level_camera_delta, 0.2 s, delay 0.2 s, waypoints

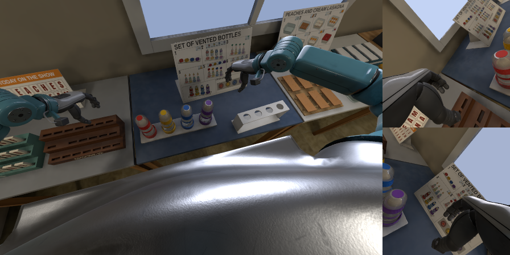R 190 443 416, 0 100 0, -57 0 82, 58, tips 15 10 124, 21 83 125, 4 83 125. L -392 443 267, 0 100 0, -10 0 -99, 58, tips 15 -10 124, 22 -83 125, 4 -83 125. Base. Camera 647, 0 91 42, 100 0 0

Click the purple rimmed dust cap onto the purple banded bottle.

done
